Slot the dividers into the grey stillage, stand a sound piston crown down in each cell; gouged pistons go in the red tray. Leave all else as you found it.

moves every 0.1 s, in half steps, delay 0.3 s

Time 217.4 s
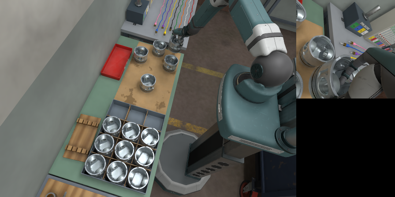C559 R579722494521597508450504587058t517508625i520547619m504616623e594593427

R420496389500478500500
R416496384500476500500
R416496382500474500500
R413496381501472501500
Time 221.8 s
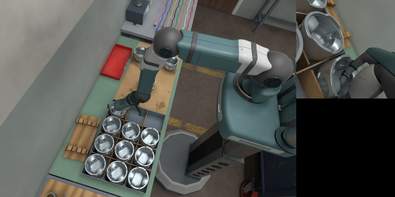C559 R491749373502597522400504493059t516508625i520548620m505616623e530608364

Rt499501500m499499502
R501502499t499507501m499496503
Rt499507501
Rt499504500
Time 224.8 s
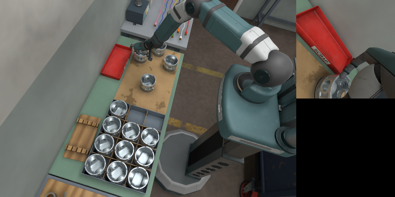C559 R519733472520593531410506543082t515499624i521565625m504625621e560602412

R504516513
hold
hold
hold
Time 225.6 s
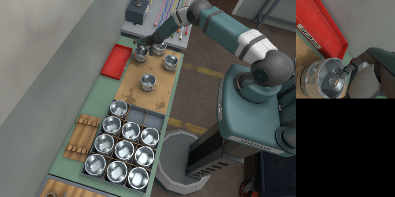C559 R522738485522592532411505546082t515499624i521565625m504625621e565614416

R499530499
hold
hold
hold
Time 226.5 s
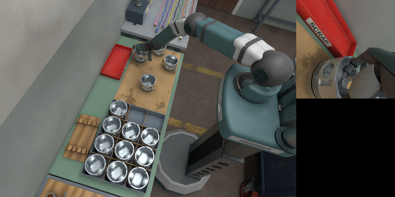C559 R522749484522592532411505546078t515500624i521566625m504620623e566627414

Rt501528498i500483495m500487502
Rt501531497i499485494m500484502
Rt501529497m501482503
Ri500497499m501480503
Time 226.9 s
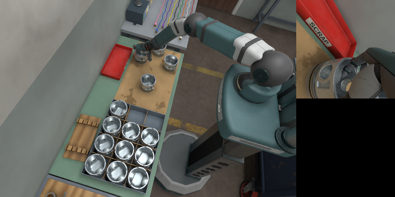C559 R522749484522592532411506546071t515503625i521565625m504612624e566627414

R497498503t500526497m501479503
R497496503
R496484501
R496464501
R497426503
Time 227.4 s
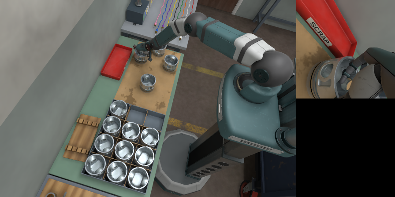C559 R522749484523592532411506546061t516507625i521550620m504615623e566626414

R499392496
R498392477501498501500
R498412453500496500500
R498436418500492500500t497525497m501477503
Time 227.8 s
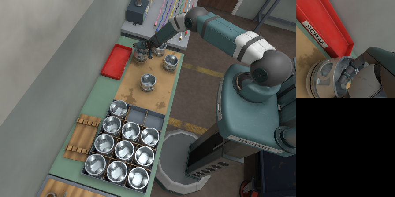C559 R522742484523592531411506546060t518507625i521550620m504615623e565618416

R497452387500488500500
R498474364500484500500
R497488357500482500500
R497496351500480500500
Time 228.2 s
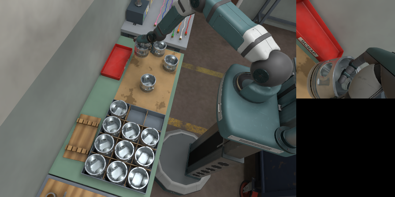C559 R521724474521592533410505543060t518508625i521550620m504616623e563595413

R495496353500478500500t496525497
R497496351500476500500
R497496351500474500500
R497498351500472500500
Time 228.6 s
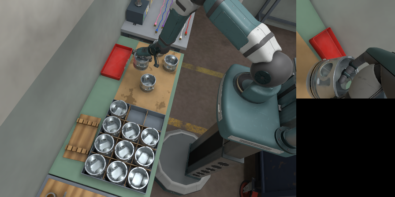C559 R521721444516592535405505530060t517508625i521550620m505616623e556584404

R495498353499470501500
R495498350499468501500
R495500350500464500500
R497504354500464500500
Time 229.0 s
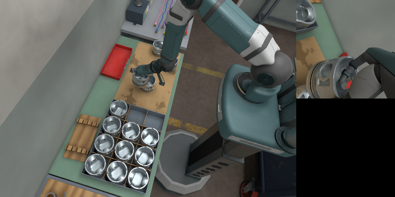C559 R521721412509592538401506510060t516508625i521550620m505616623e546581392

R498508367499466501500
R499520401499474501500
R500530438500484500500
R499534469500492500500
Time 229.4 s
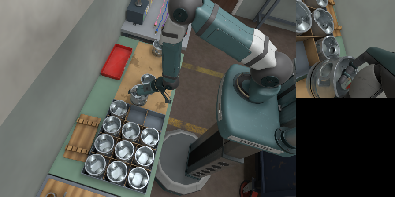C559 R520722381499592539401506484060t516508625i521550620m505616623e536583373

R498532489
R499518496499500501500
hold
Rm501476504
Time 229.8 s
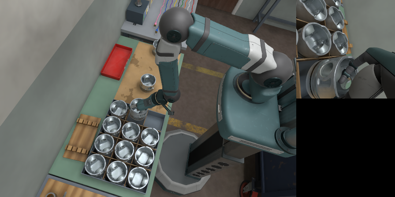C559 R519728367494592538405506471060t516508625i521550620m505616623e531590362

hold
hold
R499496499
R497498497
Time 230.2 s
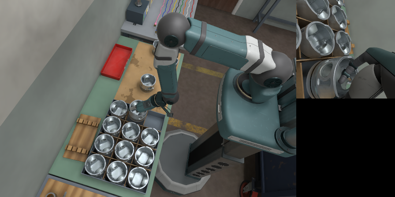C559 R519731366494592538405506471060t516508625i521550620m505616623e530593362

R496500496
R496500496501498501500
R497502497
R500508497
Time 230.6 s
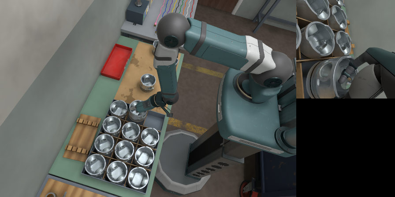C559 R519732366494592538405506471060t516508625i521550620m506616623e530593362

R501520499
R501532499
R501544499
R501552499
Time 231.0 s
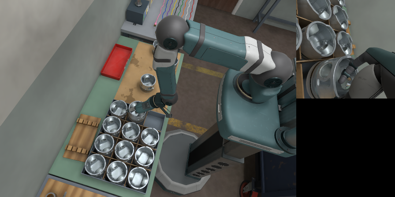C559 R518734366493592538405506470060t516508625i521550620m506616623e530596361

R501544499
R501528499
R500510497t498524497m499475503
hold
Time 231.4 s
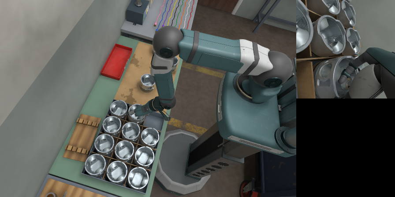C559 R518744366493592538405506470060t516508625i521550620m506616623e529606361

hold
hold
Rt500487500i500513505m500510497
Rt501485499m501514494
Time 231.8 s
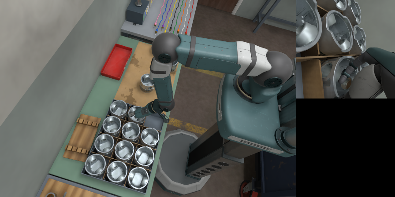C559 R518749366493592538405506470060t516508625i521550620m506616623e529611361

R501496499t502483498i500511504m501514494
R503504500t500492498i500505501m500508496
Rt499502500m499499501
Rt498506501m498496503
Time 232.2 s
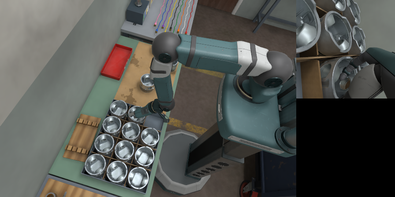C559 R518748365493592538405505470082t516497625i521562625m506626620e529610361

R500500500t499506501
hold
Rt500502500
Rm500499501
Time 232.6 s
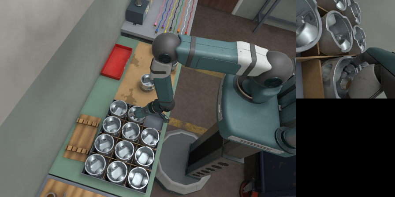C559 R518748366493592538405505470085t515496624i521565625m505627620e529611361

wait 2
R500480500
R500458503
R502436511500504500500
R509424527500510500500
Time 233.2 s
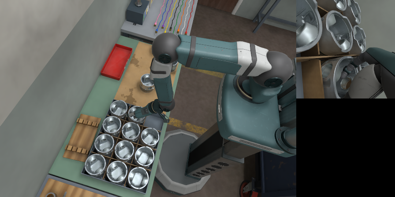C559 R518748365493592538405505470081t515499624i521565625m504625621e529611361

R517444563500520500500
R525474599500530500500
R531492626500536500500
R536498640500540497500
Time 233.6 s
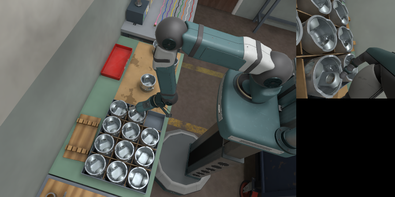C559 R520733372496592538403505477081t515499624i521565625m504625622e531596367

R537500642501540499500
R539500643501538501500
R540500645500536500500
R539498646500534500500
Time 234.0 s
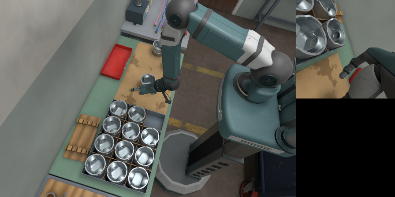C559 R526732397506592538400506502081t515499624i521565625m504625622e538594384

R540498645501532499500
R540500645501530499500
R540500645500528500500
R542500643500526500500
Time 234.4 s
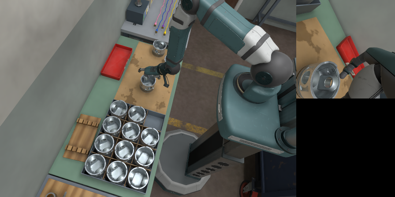C559 R534732427516592535405505529081t515499624i521565625m504625622e552592403

R540500642503524500500
R539498643503522500500
R539500640500520500500
R538502639500518500500
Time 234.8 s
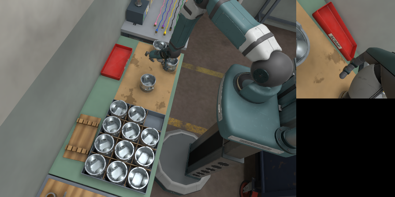C559 R543732458523592530413506549081t515499624i521565625m504625622e566594415

R535508630503516500500
R532514612503512500500
R521522576503508500500
R510526540
